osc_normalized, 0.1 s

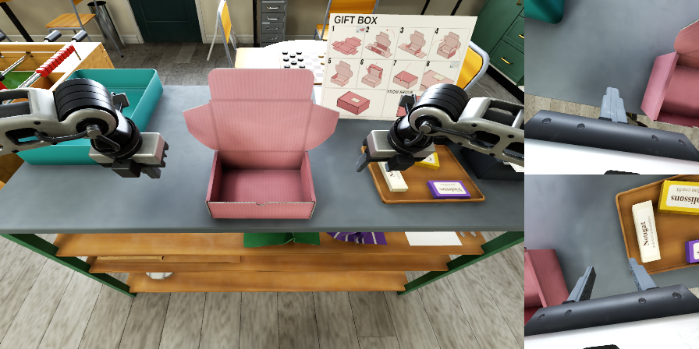R 469 -265 930, 28 0 -96, 1 -100 0, 60. L 430 233 956, 26 0 -97, 0 -100 0, 0. Base. Head 0 52. Camera 115 0 1347, 62 0 -78, 0 -100 0

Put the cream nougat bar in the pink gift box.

[0.073, -0.107, -0.039, 0.004, -0.011, 0.001, -0.14, 0.001, 0.002, -0.002, 0.000, 0.000, 0.000, 1.00, 0.000, 0.000, 0.000, 0.000, 0.000]
